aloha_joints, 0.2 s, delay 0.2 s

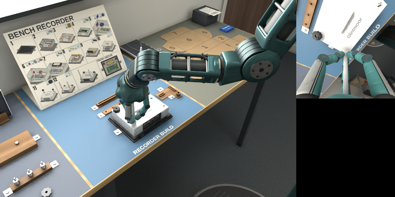R joints -48 11 82 -29 -65 -130, 395 272 890, 0 0 -100, -100 -6 0, 6, tips 0 -12 152, 10 6 152, -9 5 152. Torso joints 836. Base. Camera -83 643 1486, 56 -51 -65, -67 -74 1
[-0.830, 0.196, 1.430, -0.512, -1.143, -2.270, 0.04, 0.000, -0.012, 0.152, 0.010, 0.006, 0.152, -0.009, 0.005, 0.152, 0.836, 0.000, 0.000, 0.000]

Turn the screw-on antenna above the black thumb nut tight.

[-0.883, 0.396, 1.124, -0.688, -1.645, -1.405, 0.00, 0.000, 0.000, 0.147, -0.004, -0.002, 0.143, 0.006, -0.004, 0.143, 0.836, 0.000, 0.000, 0.000]
